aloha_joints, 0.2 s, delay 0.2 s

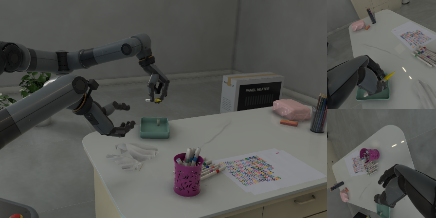R joints 64 27 -55 97 -130 56 -2, 537 212 203, 36 93 -7, 33 -19 -93, 31, tips 17 23 124, 26 70 125, 6 71 125, -15 70 121. L joints -2 75 16 104 71 -85 59, 508 520 166, -3 -42 -91, -70 -64 32, 5, tips 17 -34 123, 24 -56 124, 6 -56 124, -14 -43 56. Torso joints 257. Camera 955 -645 557, -32 89 -33, 94 34 3
[-0.029, 1.300, 0.280, 1.807, 1.242, -1.476, 1.021, 0.06, 0.017, -0.034, 0.123, 0.024, -0.056, 0.124, 0.006, -0.056, 0.124, -0.014, -0.043, 0.056, 1.125, 0.472, -0.952, 1.699, -2.277, 0.980, -0.040, 0.32, 0.017, 0.023, 0.124, 0.026, 0.070, 0.125, 0.006, 0.071, 0.125, -0.015, 0.070, 0.121, 0.257]

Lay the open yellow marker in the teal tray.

[-0.234, 1.243, 0.321, 1.859, 1.031, -1.276, 0.778, 0.00, 0.018, -0.047, 0.120, 0.024, -0.050, 0.122, 0.006, -0.049, 0.122, -0.013, -0.043, 0.056, 1.125, 0.472, -0.952, 1.699, -2.279, 0.980, -0.039, 0.32, 0.017, 0.023, 0.124, 0.026, 0.070, 0.125, 0.006, 0.071, 0.125, -0.015, 0.070, 0.121, 0.257]
